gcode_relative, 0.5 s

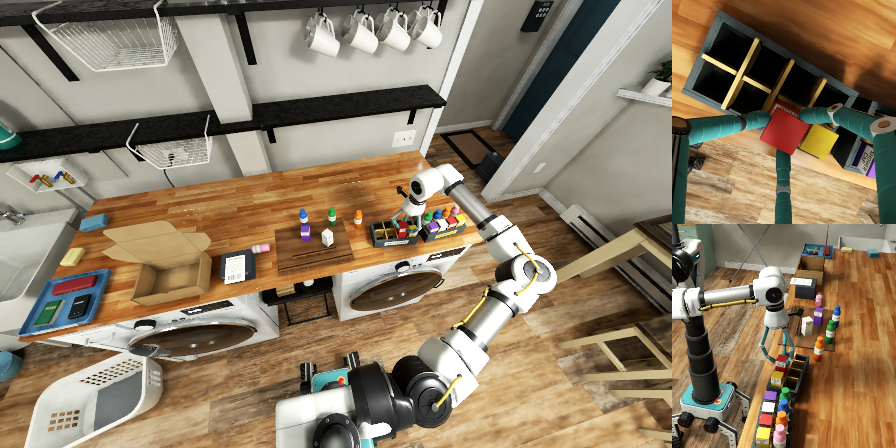R 569 -409 1148, 14 -4 -99, -9 -100 3, 35, tips 0 -22 198, 21 11 199, -22 12 199. Camera 57 -24 1935, 59 -10 -80, -18 -98 -1

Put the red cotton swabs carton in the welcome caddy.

G91 G1 X0.0 Y0.0 Z-19.2 A0.0 B0.0 C0.0 S20.2
